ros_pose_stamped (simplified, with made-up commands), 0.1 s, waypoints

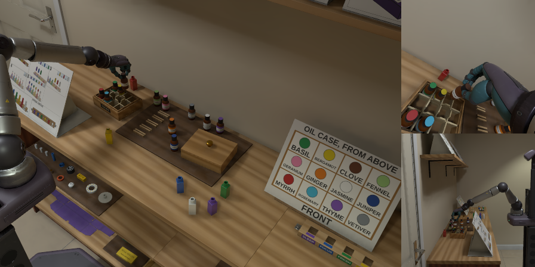R 715 144 166, 25 -2 -97, 96 -9 25, 14, tips 15 31 124, 24 59 125, 7 61 125, -10 42 56, -22 42 51. Base. Camera -330 -1042 1207, 60 43 -67, 59 -80 2
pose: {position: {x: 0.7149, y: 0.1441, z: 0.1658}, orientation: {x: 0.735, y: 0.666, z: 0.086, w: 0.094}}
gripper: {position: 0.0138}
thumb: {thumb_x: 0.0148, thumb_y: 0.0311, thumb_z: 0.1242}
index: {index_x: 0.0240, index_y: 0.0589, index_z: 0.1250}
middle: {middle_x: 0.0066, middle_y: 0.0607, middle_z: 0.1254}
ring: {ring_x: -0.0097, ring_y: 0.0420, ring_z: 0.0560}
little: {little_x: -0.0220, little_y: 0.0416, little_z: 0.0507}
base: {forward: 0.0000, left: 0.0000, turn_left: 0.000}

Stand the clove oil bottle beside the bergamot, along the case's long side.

pose: {position: {x: 0.7151, y: 0.1437, z: 0.1289}, orientation: {x: 0.735, y: 0.666, z: 0.086, w: 0.094}}
gripper: {position: 0.0003}
thumb: {thumb_x: 0.0152, thumb_y: 0.0478, thumb_z: 0.1190}
index: {index_x: 0.0227, index_y: 0.0525, index_z: 0.1229}
middle: {middle_x: 0.0058, middle_y: 0.0518, middle_z: 0.1220}
ring: {ring_x: -0.0099, ring_y: 0.0414, ring_z: 0.0564}
little: {little_x: -0.0216, little_y: 0.0416, little_z: 0.0506}
base: {forward: -0.0005, left: -0.0001, turn_left: 0.000}
